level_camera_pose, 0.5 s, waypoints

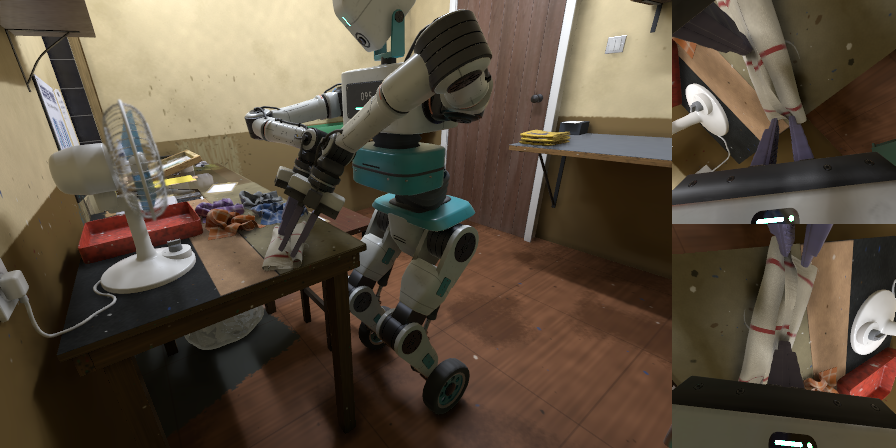R -170 345 818, -43 90 -9, -88 -44 -18, 0. L -132 334 678, -51 85 -10, 86 50 -14, 20. Base. Camera 1134, -2 38 93, 100 6 0
R458586455457590491412456482000 L467583419449585490586550486020 B500500500

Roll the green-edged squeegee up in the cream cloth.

R458587455457590492412456482000 L469581419457590499590543489020
